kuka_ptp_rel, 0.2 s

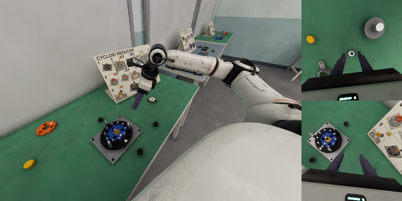R joints 80 60 -71 110 -91 77 0, 492 -214 106, 26 30 -92, 76 -65 0, 64. L joints 68 77 -69 124 -94 92 -37, 357 334 39, 0 0 -100, -99 -11 0, 49. Torso joints 338. Base. Camera 137 -49 463, 60 -44 -67, -59 -81 0

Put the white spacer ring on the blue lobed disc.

R: PTP_REL {A1 0.21, A2 3.12, A3 -1.54, A4 -2.31, A5 -2.76, A6 -0.90, A7 6.21}
L: PTP_REL {A1 -0.20, A2 0.02, A3 -0.15, A4 0.01, A5 -0.23, A6 -0.27, A7 -0.01}
SET_torso({t1 1.8})
